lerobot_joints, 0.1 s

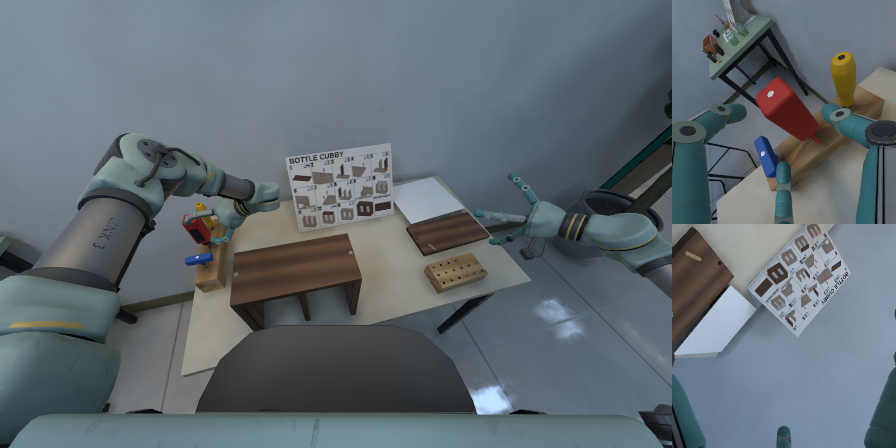R joints 9 70 -11 92 -67 47 101, 537 -421 289, 70 60 -39, 25 31 92, 142, tips 0 -108 128, 95 55 129, -95 55 130. L joints 93 17 -144 72 -142 114 20, 558 402 204, -2 88 -47, 100 0 -5, 87, tips 0 52 147, 45 -26 147, -45 -26 146. Torso joints 436. Base. Head 0 49. Camera 104 -2 729, 66 0 -76, 0 -100 0
{"right_j1.pos": 8.7, "right_j2.pos": 70.3, "right_j3.pos": -10.9, "right_j4.pos": 91.9, "right_j5.pos": -67.2, "right_j6.pos": 47.3, "right_j7.pos": 101.2, "right_grip.pos": 100, "right_thumb_x.pos": 0.0, "right_thumb_y.pos": -108.3, "right_thumb_z.pos": 127.7, "right_index_x.pos": 94.5, "right_index_y.pos": 54.6, "right_index_z.pos": 129.4, "right_middle_x.pos": -94.7, "right_middle_y.pos": 54.5, "right_middle_z.pos": 129.6, "left_j1.pos": 93.0, "left_j2.pos": 17.1, "left_j3.pos": -143.7, "left_j4.pos": 72.2, "left_j5.pos": -141.8, "left_j6.pos": 114.0, "left_j7.pos": 20.0, "left_grip.pos": 61, "left_thumb_x.pos": 0.0, "left_thumb_y.pos": 51.6, "left_thumb_z.pos": 146.6, "left_index_x.pos": 44.5, "left_index_y.pos": -26.1, "left_index_z.pos": 146.6, "left_middle_x.pos": -44.7, "left_middle_y.pos": -26.2, "left_middle_z.pos": 146.5, "t1.pos": 436.2, "forward.pos": 0.0, "left.pos": 0.0, "turn_left.pos": 0.0, "pan.pos": 0.1, "tilt.pos": 48.8}

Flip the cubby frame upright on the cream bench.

{"right_j1.pos": 10.1, "right_j2.pos": 71.1, "right_j3.pos": -12.7, "right_j4.pos": 92.3, "right_j5.pos": -68.3, "right_j6.pos": 49.6, "right_j7.pos": 100.3, "right_grip.pos": 100, "right_thumb_x.pos": 0.0, "right_thumb_y.pos": -104.3, "right_thumb_z.pos": 131.7, "right_index_x.pos": 90.5, "right_index_y.pos": 52.6, "right_index_z.pos": 132.4, "right_middle_x.pos": -91.7, "right_middle_y.pos": 52.5, "right_middle_z.pos": 131.6, "left_j1.pos": 94.6, "left_j2.pos": 16.6, "left_j3.pos": -143.8, "left_j4.pos": 73.5, "left_j5.pos": -141.0, "left_j6.pos": 115.6, "left_j7.pos": 19.6, "left_grip.pos": 65, "left_thumb_x.pos": 0.0, "left_thumb_y.pos": 55.6, "left_thumb_z.pos": 146.6, "left_index_x.pos": 48.5, "left_index_y.pos": -28.1, "left_index_z.pos": 146.6, "left_middle_x.pos": -48.7, "left_middle_y.pos": -28.2, "left_middle_z.pos": 146.5, "t1.pos": 436.2, "forward.pos": 0.0, "left.pos": 0.0, "turn_left.pos": 0.0, "pan.pos": 0.1, "tilt.pos": 48.8}
